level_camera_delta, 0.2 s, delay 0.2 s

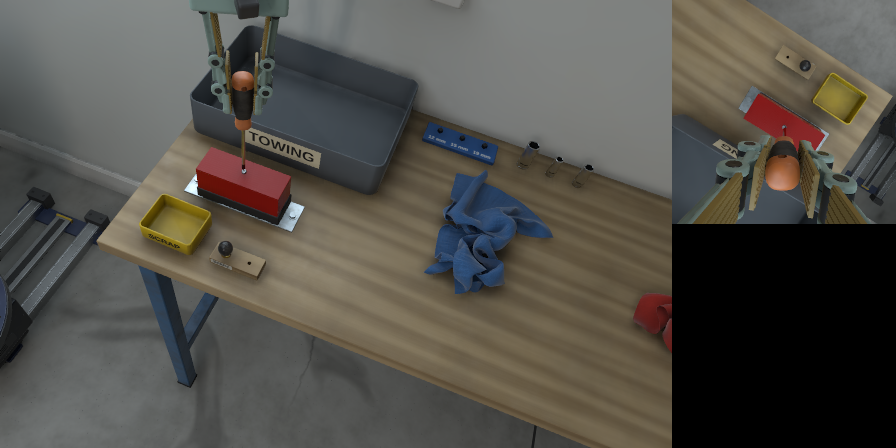R -71 566 622, 0 100 0, -100 0 -6, 32. Camera 825, 10 81 57, 99 -12 0

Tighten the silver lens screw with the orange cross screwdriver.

R500508500500485500469
